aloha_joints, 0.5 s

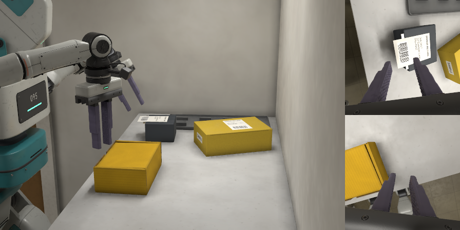R joints 133 41 -111 91 -58 98 -109, 449 -229 986, 0 1 -100, -42 -91 0, 30. L joints 130 84 -99 133 -87 94 -36, 388 344 935, 45 3 -89, 89 9 45, 47. Torso joints 202. Base. Camera 856 -1391 1411, -17 94 -28, 98 18 -1
[2.277, 1.474, -1.727, 2.327, -1.520, 1.639, -0.632, 0.36, 2.324, 0.722, -1.939, 1.592, -1.013, 1.718, -1.904, 0.23, 0.202, 0.000, 0.000, 0.000]

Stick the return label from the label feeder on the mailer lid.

[2.185, 1.527, -1.778, 2.362, -1.639, 1.554, -0.647, 0.36, 2.325, 0.721, -1.939, 1.594, -1.014, 1.717, -1.903, 0.23, 0.202, 0.000, 0.000, 0.000]
